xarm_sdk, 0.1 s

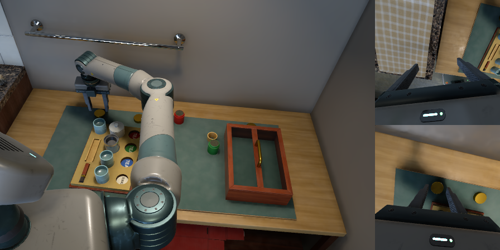R 793 -149 53, 13 -4 -99, -26 -96 0, 58. L 648 275 280, 0 0 -100, 0 -100 0, 128. Base. Camera -227 -185 1015, 64 -24 -73, -27 -96 8
right.set_servo_cartesian([793.3, -149.3, 53.0, 179.9, -7.7, -15.2])
right.set_gripper_position(387)
left.set_servo_cartesian([647.9, 275.3, 280.1, -180.0, 0.1, 0.0])
left.set_gripper_position(850)
base.move(0.0, 0.0, 0.0)

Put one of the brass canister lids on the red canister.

right.set_servo_cartesian([793.1, -149.1, 47.5, 180.0, -7.9, -15.2])
left.set_servo_cartesian([647.9, 275.2, 280.0, -179.9, 0.1, 0.0])
